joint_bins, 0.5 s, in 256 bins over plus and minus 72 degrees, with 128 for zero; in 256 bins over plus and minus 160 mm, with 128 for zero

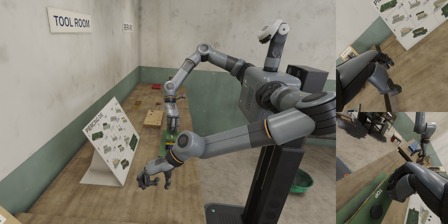R joints 106 48 -127 96 -11 36 82, 487 3 143, 2 0 -100, -26 97 0, 24, tips 16 26 124, 25 66 125, 6 67 125, -14 43 57. L joints 31 105 -64 120 46 -27 62, 519 420 114, 0 1 -100, -100 -4 0, 65, tips 17 -6 123, 27 -87 125, 6 -87 125, -13 -40 66. Torso joints 688. Base. Camera 451 976 633, 7 -92 -38, -99 -10 6

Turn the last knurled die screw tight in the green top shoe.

123 95 133 81 110 199 62 74 128 127 128 128 129 128 128 130 128 128 128 128 128 128 128 128 127 128 129 173 128 128 128 128 128 128 128 128 128 128 128 128 129 128 128 128
